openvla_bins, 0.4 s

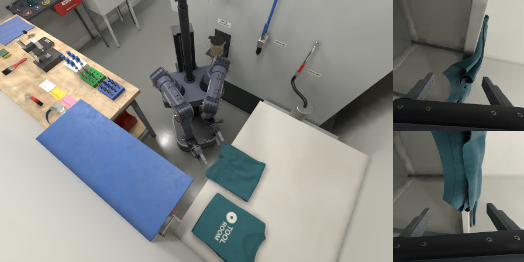R 56 228 1226, 50 84 -23, 11 -32 -94, 105. L 173 78 1295, 42 87 -25, 11 -32 -94, 90. Base. Camera 2055, -3 -42 -91

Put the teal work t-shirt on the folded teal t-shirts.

140 150 116 128 128 128 254 139 149 119 128 128 128 255 128 128 128
